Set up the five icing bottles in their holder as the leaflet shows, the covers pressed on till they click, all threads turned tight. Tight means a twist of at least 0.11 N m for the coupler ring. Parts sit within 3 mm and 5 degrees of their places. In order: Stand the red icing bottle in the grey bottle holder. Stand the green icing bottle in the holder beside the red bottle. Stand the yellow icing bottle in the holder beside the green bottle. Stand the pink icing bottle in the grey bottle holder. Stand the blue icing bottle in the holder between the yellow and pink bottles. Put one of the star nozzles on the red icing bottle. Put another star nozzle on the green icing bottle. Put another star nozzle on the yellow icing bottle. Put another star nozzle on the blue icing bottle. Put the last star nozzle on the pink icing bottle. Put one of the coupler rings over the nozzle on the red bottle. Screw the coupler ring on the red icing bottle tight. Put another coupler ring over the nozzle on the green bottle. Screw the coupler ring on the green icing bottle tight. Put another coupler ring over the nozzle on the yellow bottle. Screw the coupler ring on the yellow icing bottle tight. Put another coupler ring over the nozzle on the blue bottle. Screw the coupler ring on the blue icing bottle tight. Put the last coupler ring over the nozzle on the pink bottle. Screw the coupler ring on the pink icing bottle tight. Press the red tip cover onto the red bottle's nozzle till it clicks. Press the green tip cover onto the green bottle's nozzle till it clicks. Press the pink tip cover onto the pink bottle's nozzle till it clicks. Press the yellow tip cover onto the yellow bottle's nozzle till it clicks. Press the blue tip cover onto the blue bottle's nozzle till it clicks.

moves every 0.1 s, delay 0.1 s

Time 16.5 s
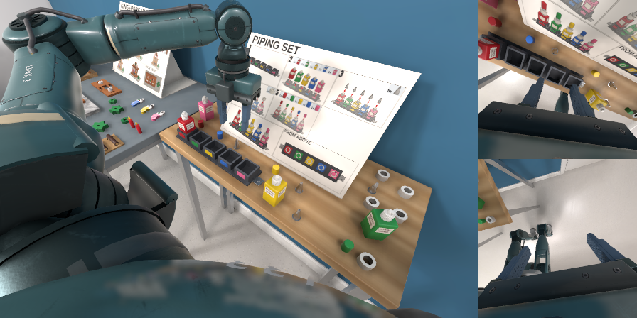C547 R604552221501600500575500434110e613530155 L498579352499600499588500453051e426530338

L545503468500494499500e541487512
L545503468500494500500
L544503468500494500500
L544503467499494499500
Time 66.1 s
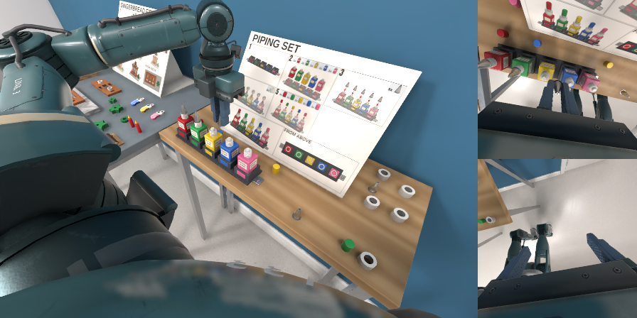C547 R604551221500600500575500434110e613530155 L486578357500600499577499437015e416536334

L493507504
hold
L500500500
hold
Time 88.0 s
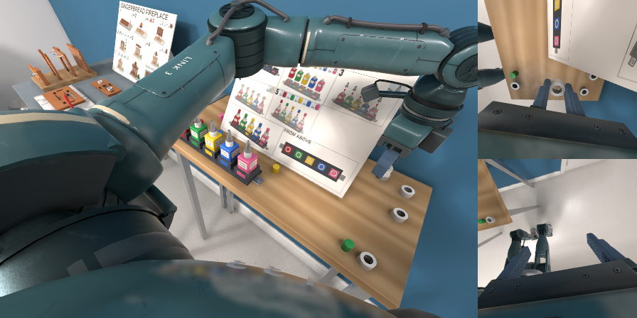C547 R604551221500600500575500434110e613530155 L571578320501600500577499563028e497526336

L451491527499481501500
L450497528500481501500e448499515
L449500528500481501500e448499511
L450500527500482501500e448500507
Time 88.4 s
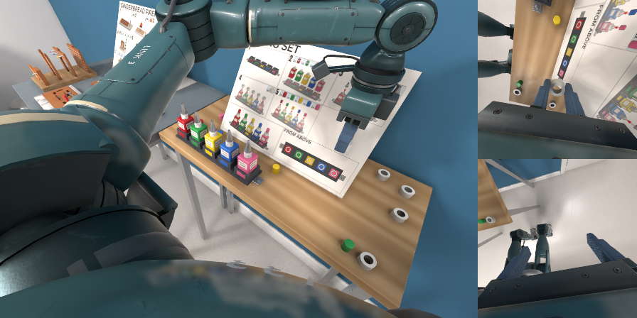C547 R604551221500600500575500434110e613530155 L551573330501600500557499582028e477524344

L450500528500482501500
L450500528500481500500
L449500528500481500500
L449500527500481501500
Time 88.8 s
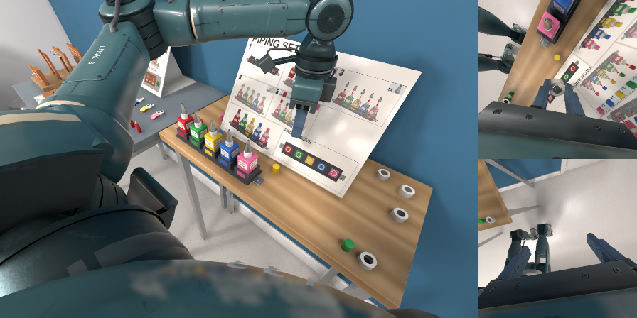C547 R604551221500600500575500434110e613530155 L529573342501600500532500595028e455525346

L449500527500481501500
L450500528500481501500e455506488
L449500528500482501500e458501485
L449500528500482501500e460496482
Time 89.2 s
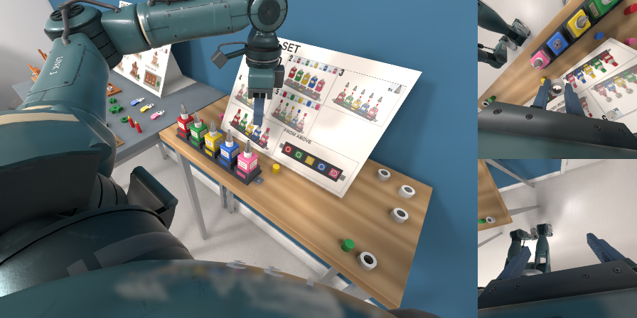C547 R604551221500600500575500434110e613530155 L508573353501600500505500600028e434529342

L449500527501481500500e463500481
L449499528501481500500e468504482
L449500528500481501500e473509484
L449500528500481501500
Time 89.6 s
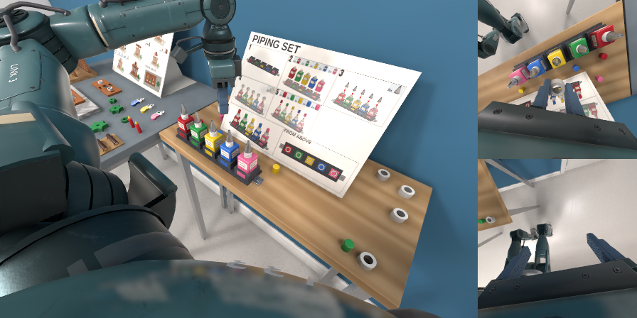C547 R604551221500600500575500434110e613530155 L486573365501600500478500597028e419529334

L449502527500481501500
L452504525500483501500
L461508521500489501500
L472508515501494501500
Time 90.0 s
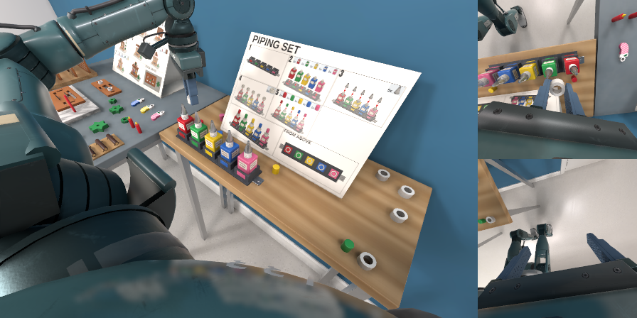C547 R604552221501600500575500434110e613530155 L465574376501600499453501588028e410535328

L486505508
hold
hold
hold
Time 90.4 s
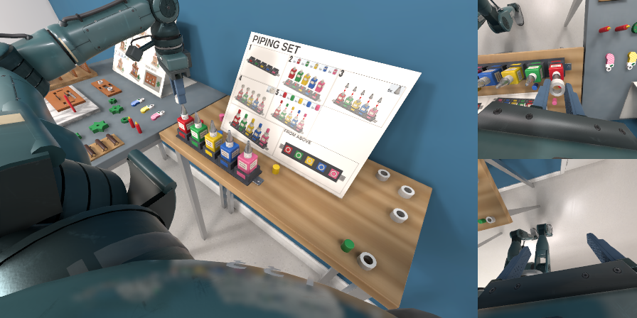C547 R604552221500600500575500434110e613530155 L458576380500600500448500585028e408537327

hold
L501510499500500499500
L501520499
L501523500499500499500
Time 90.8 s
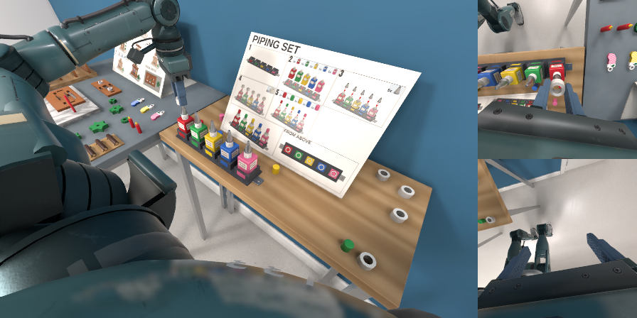C547 R604552221500600500575500434110e612530155 L458579380501600500448500585028e407537327

L501519500
L500515500
L500511500
L500506500
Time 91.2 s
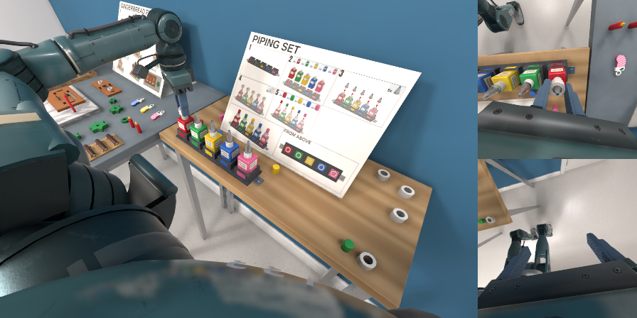C547 R604552221501600500575500434110e612530155 L458587380501600499448501585028e407538326

hold
hold
L500502500500523500500
L500502500500547500500
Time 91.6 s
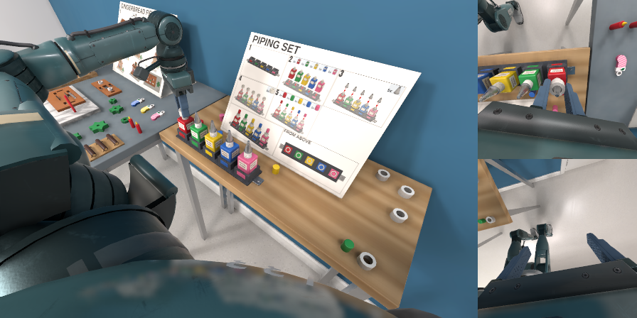C547 R604552221501600500575500434110e613530155 L458587380501600500450501587028e407539326

L500502501500558500500
L500502501500559500500
L500502501500559500500
L500502500500559500500
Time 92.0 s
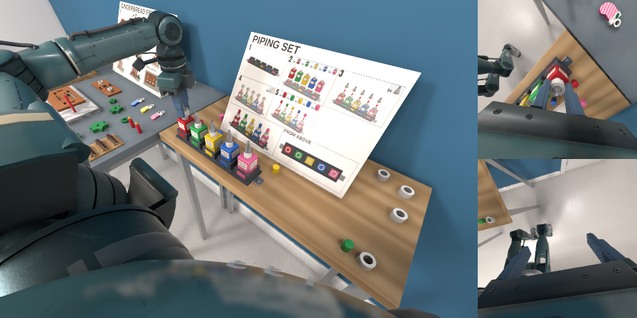C547 R604552221500600500575500434110e613530155 L458587380501600500529500596028e407539326

L501502500500558500500
L501502500500558500500
L501502500500559500500
L501502500500559500500
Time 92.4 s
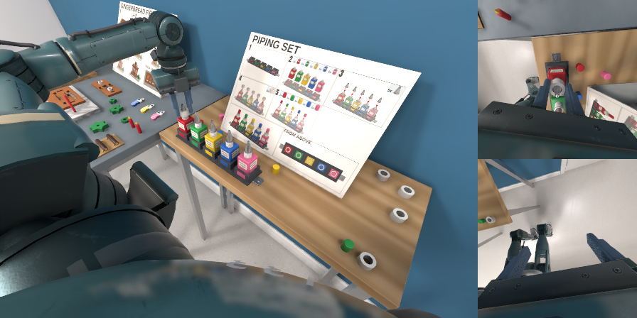C547 R604552221500600500575500434110e613530155 L458587380501600500590499543028e407539326

L501502500500559500500
L501502500500559500500
L501502500500559500500
L501502500500559500500
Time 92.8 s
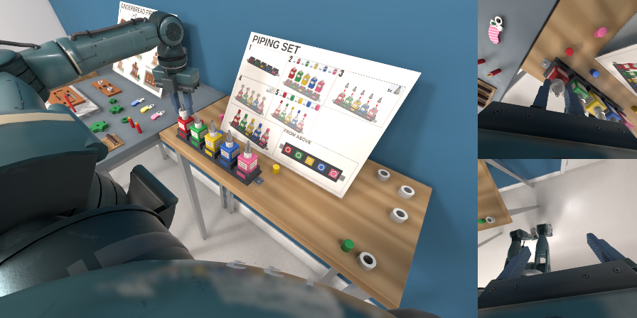C547 R604552221501600500575500434110e613530155 L459587380501600500592499461028e407539326

L501502500500559500500
L501502499500559500500
L501502499500559500500
L501502499499559500500
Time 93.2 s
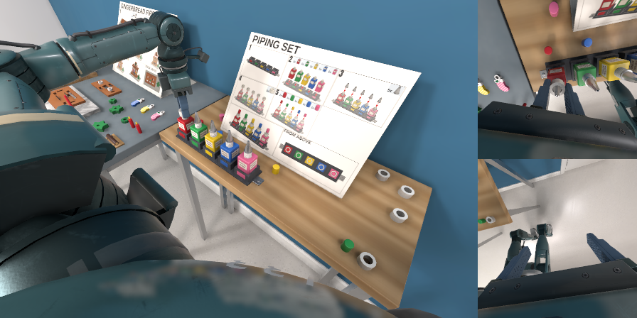C547 R604552221501600500575500434110e613530155 L459587380501600500533500406028e407539326

L500502499499559500500
L500502499500559500500
L500502499500559500500
L500502499500558500500
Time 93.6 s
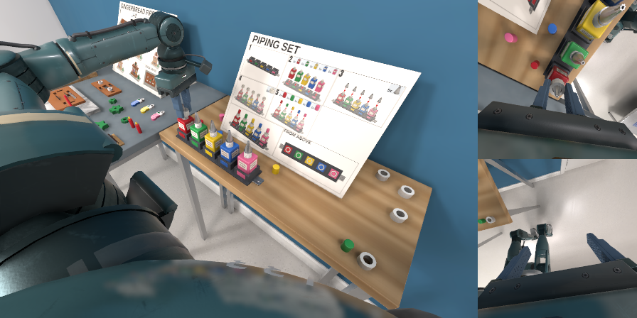C547 R604552221501600500575500434110e613530155 L459587380501600500451501413028e407539326

L500502499499558500500
L500502500499559500500
L500502500500559500500
L500502499500559500500
